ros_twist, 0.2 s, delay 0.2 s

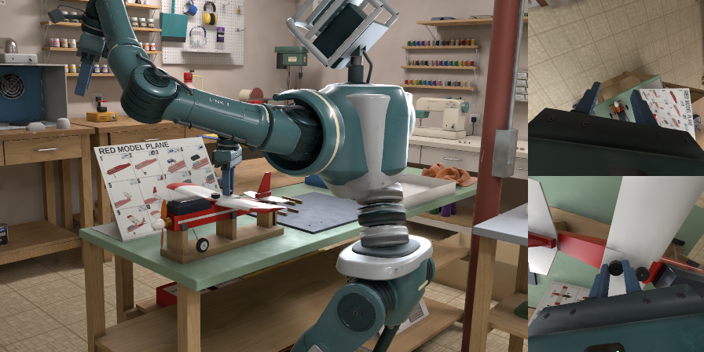R 431 -36 163, 1 -1 -100, -34 94 -1, 24. L 485 413 466, 34 7 -94, 69 -70 20, 55. Base. Camera -538 1203 517, 55 -81 -19, -82 -57 2

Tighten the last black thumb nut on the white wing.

right_twist: {linear: {x: 0.000, y: 0.000, z: 0.000}, angular: {x: 0.05, y: 0.00, z: -2.27}}
right_gripper: {position: 0.020}
left_twist: {linear: {x: 0.000, y: 0.000, z: 0.000}, angular: {x: 0.00, y: 0.00, z: 0.00}}
left_gripper: {position: 0.055}
cmd_vel: {linear: {x: 0.000, y: 0.000}, angular: {z: 0.00}}
